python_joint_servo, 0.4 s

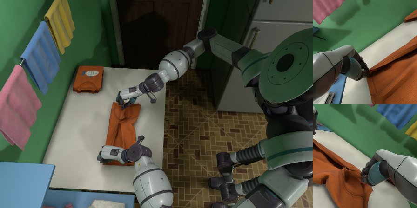R joints 79 63 -67 115 -161 49 -116, 768 -267 851, 34 4 -94, 93 11 35, 0, tips 20 46 154, 31 61 155, 7 62 154. L joints 93 39 -85 106 13 -63 77, 815 57 825, 33 -3 -94, -94 10 -33, 0, tips 20 -50 154, 30 -66 155, 5 -64 155. Torso joints 414. Base. Camera 559 520 1963, 1 -59 -81, -100 -4 1
right.servo_j([1.385, 1.096, -1.172, 2.012, -2.807, 0.860, -2.017])
right.gripper.move(0.000)
right.move_thumb(0.020, 0.046, 0.154)
right.move_index(0.031, 0.061, 0.155)
right.move_middle(0.007, 0.062, 0.154)
left.servo_j([1.630, 0.686, -1.477, 1.854, 0.229, -1.105, 1.352])
left.gripper.move(0.000)
left.move_thumb(0.020, -0.050, 0.154)
left.move_index(0.030, -0.066, 0.155)
left.move_middle(0.005, -0.064, 0.155)
torso.move(0.414)
base.move(0.000, 0.000, 0.000)

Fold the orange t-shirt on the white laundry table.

right.servo_j([1.409, 1.078, -1.199, 1.987, -2.714, 0.893, -2.077])
right.move_thumb(0.025, 0.076, 0.142)
right.move_index(0.028, 0.042, 0.146)
right.move_middle(0.007, 0.054, 0.150)
left.servo_j([1.653, 0.682, -1.494, 1.836, 0.334, -1.102, 1.310])
left.move_thumb(0.024, -0.079, 0.141)
left.move_index(0.029, -0.048, 0.147)
left.move_middle(0.007, -0.054, 0.150)
torso.move(0.416)
